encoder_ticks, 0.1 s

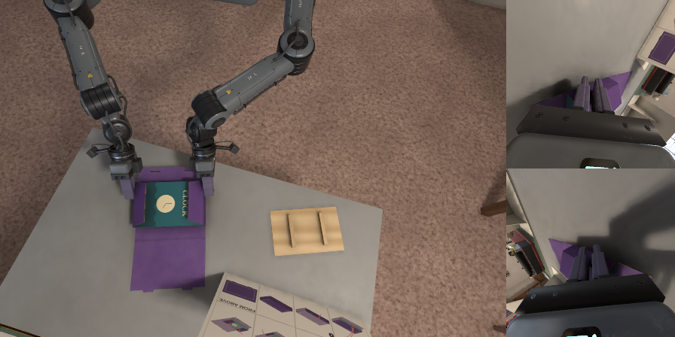R joints 87 23 -99 61 -44 -17 22, 772 -157 47, 64 10 -77, -75 -16 -64, 12. L joints 83 9 -90 58 -63 -40 52, 726 76 46, 62 15 -77, 75 14 64, 11. Torso joints 383. Base. Camera 975 200 890, -38 0 -93, -14 99 6
3032,2310,921,2740,1553,1860,2303,12,2990,2148,1028,2712,1328,1590,2635,11,383,0,0,2048

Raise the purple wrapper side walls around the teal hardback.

3048,2327,957,2830,1455,1830,2393,12,2997,2186,1068,2792,1260,1619,2659,11,383,0,0,2048
